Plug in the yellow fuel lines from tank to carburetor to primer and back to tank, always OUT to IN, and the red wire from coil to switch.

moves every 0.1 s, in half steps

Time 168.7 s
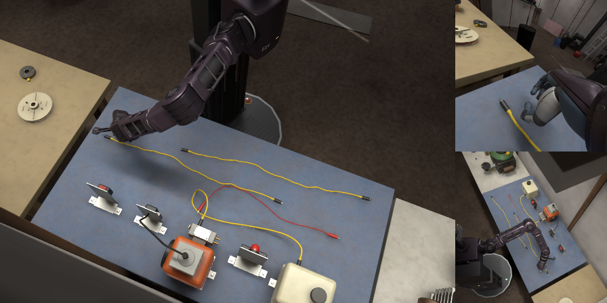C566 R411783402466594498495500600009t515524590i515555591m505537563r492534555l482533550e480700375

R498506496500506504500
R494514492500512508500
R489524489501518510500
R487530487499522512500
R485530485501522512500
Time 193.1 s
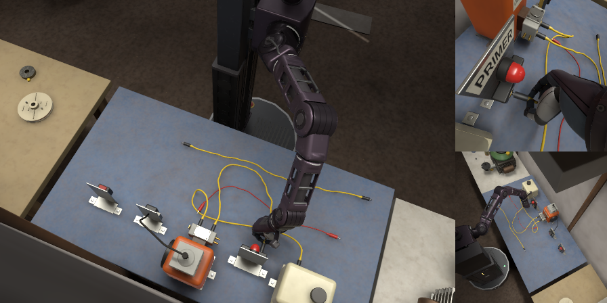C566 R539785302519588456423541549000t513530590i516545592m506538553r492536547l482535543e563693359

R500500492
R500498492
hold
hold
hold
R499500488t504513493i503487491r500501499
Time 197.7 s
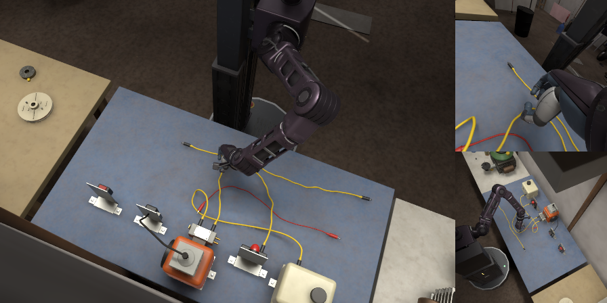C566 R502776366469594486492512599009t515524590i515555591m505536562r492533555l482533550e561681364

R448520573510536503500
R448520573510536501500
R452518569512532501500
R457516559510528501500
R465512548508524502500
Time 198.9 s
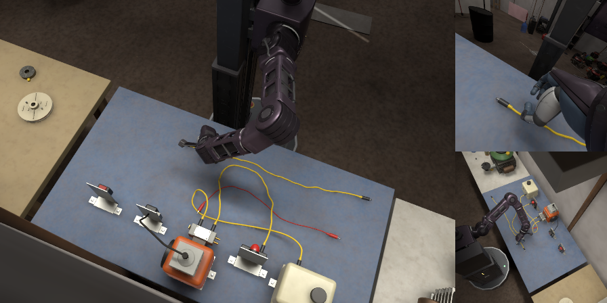C566 R485783390467594510529500596009t515524590i515555591m505536562r492533555l482533550e539693358

R496506502500502504500
R488520503502504508500
R480536503505506512500
R472546504505508516500
R474548504505506516500
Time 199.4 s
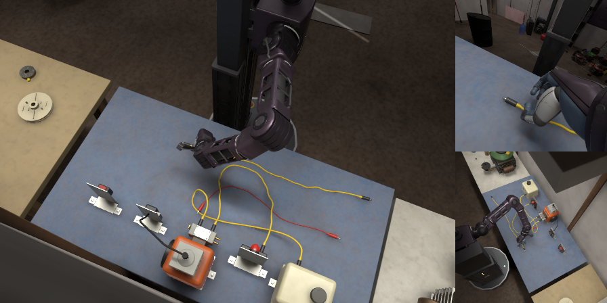C566 R481790390460590515534499594009t515524590i515555591m505536562r492533555l482533550e536701356

R484544503503504510500
R492536502500502506500
R496526502
R500516502
R502506502
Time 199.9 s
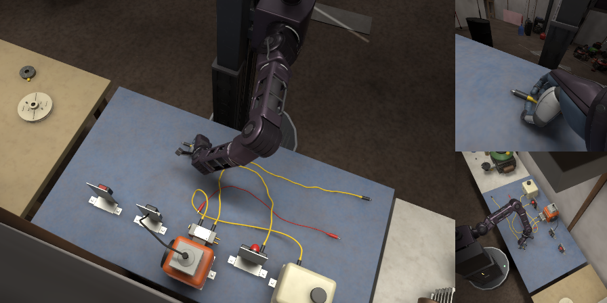C566 R478799391456588517536500593009t515524590i515555591m505536562r492533555l482533550e531709356

hold
Rt499502500i500498500
Rt500505499i501496499m500500498r500501498l500500498
Rt500508497i501493497m500500497r500500497
Rt500508497i501493497l501500498
Rm500500497r500500498l501501498
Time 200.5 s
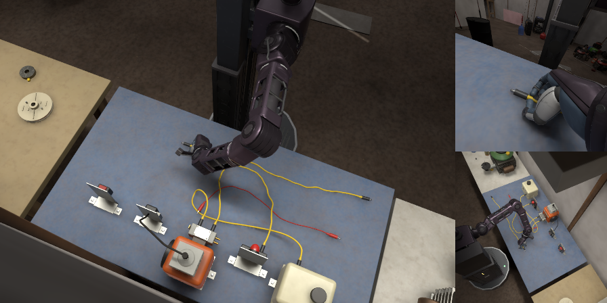C566 R478799391456588517535500594000t515530588i516549589m505536560r492534553l482533548e531709356

Rt500503500i500497500m500500497r500500498
Rt500500501i500499501r500500498l500500498
Ri500500501m500500497r500500498l500500498
Rt500501501i500499501r500500498
Ri500498500m500501498r500501498
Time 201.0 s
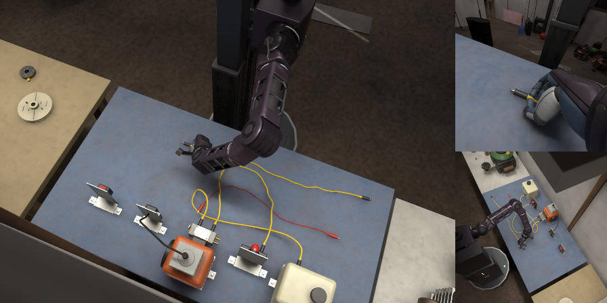C566 R478799391456588517535500594000t515531589i516548590m505536555r492534550l482533545e531709356

Rt500502500l500501499
hold
Rr500501500
Ri500498499m500500501
hold
hold
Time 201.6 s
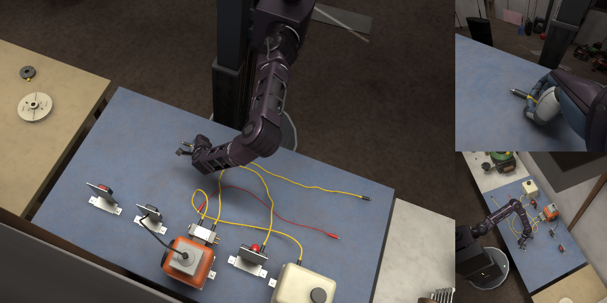C566 R478799391456588517535500594000t515531589i516548591m505537555r492535549l482534544e531709356

hold
hold
R502500502
hold
R502500500
hold
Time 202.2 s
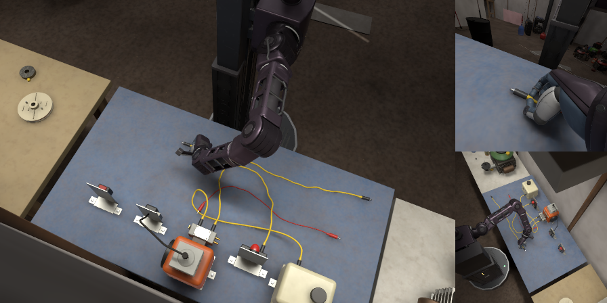C566 R478799390456588517535500594000t515531589i516548591m505537555r492535549l482534544e531709356

hold
R502484502
R502462502
R502436502t500502499
R504418500
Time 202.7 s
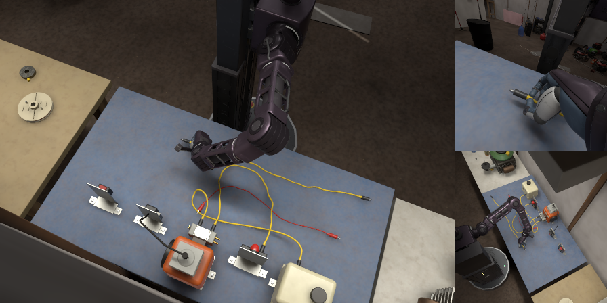C566 R478789390456588517535500594000t514531589i516548591m505537555r492535549l482534544e535704356

R513414487498492500500t501503499i501497499
R522422473498482500500i501496499m500500499r499501499
R533448456498474500500t501504498l500501499
R543476445496468500500t501506498i501495498m500500498r500501498
R545490441496464500500t501507497i501494497
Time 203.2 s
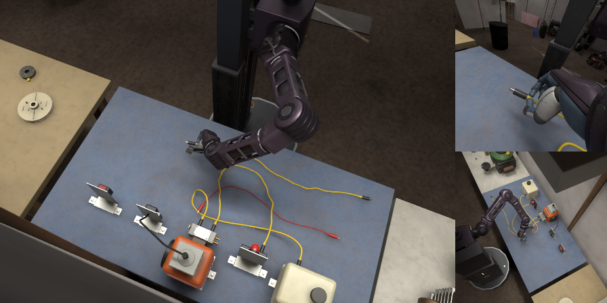C566 R485775381454588506518503598000t515532590i516547591m505537554r491536548l482535544e551691359

R545494439496464498500i501493496r500500499l500500499
R545494439496464498500t501508496
R545494441494464498500t500506497i500494497m500501499
R545492441494464496500
R543492441496464496500t500505498i500495498
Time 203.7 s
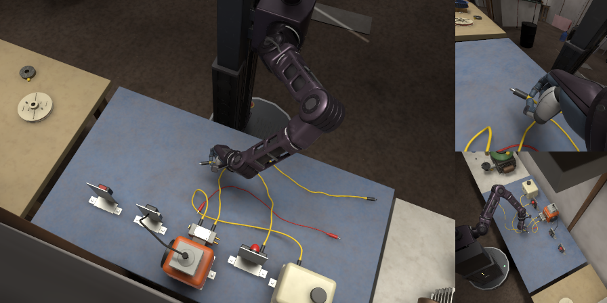C566 R498773362457589485481507598000t514532590i515547591m505538552r491536547l482535543e565687363

R543494439496464496500t501503499i501497499m500500501
R543496439496464496500r500500501l501500501
R543502441496464496500m500499502
R543508441496464496500
R543512441496464494500
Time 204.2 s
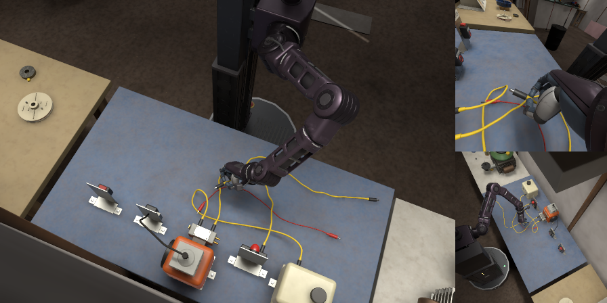C566 R509774345468590469449511586000t515532590i516547592m505537554r492536548l482535544e574685366

R543514441496466494500
R543516441496466496500
R543516439496464496500
R543514441498464494500
R543514441498464494500
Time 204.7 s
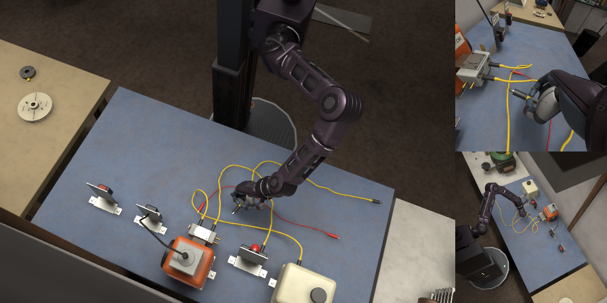C566 R521778327484590459425516564000t515532590i516547592m505537554r492536548l482535544e578688367

R541514442498464494500
R537514446498466494500t500504498i500496498l500499501
R533512454498472496500r500499501
R528510460498476496500m500500501
R522506471500482496500
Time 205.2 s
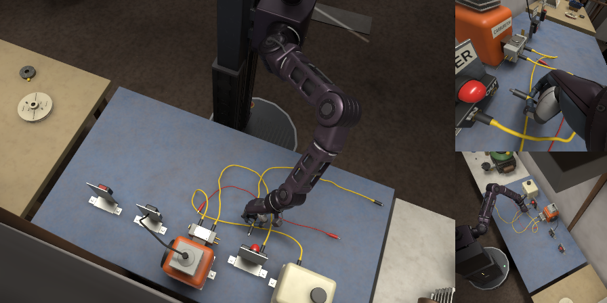C566 R531782314500590456411520542000t514532590i515547592m505537555r492535549l482534545e577691365

R515504481500486498500
R508502492
hold
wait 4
R498498502
hold
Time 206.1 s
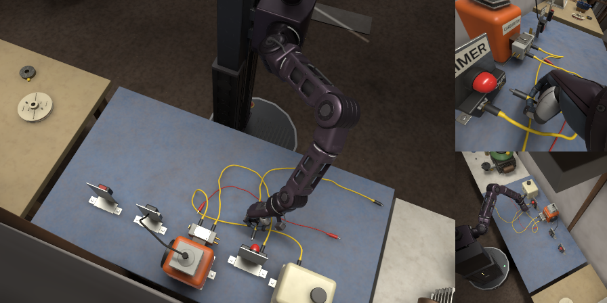C566 R532782312502590456410521538000t514532590i515547592m505537555r492535549l482534545e576691365

hold
hold
R498502500504502498500
R496504498510504495500
R492508494512504495500
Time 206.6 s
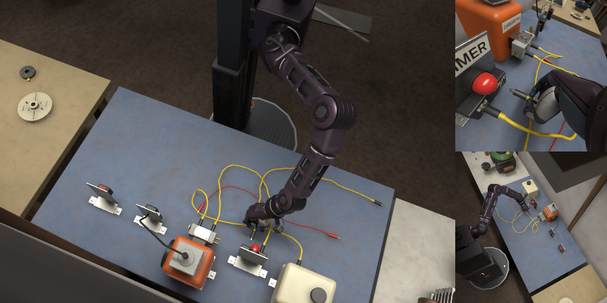C566 R532783312503591459411521540000t514532590i515547592m505537555r492535549l482534545e574692364

R492508492512504495500
R493506490508504498500
R493502488504502498500
R493502490
R498500494
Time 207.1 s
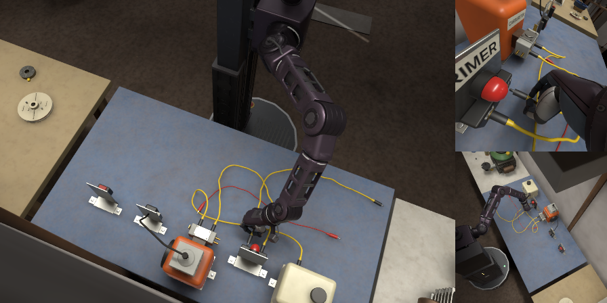C566 R529785308504594465412520543000t514532590i515547592m505537555r492535549l482534545e568694361

R498498496
R498498496
R496498494
R498498494
R498498492
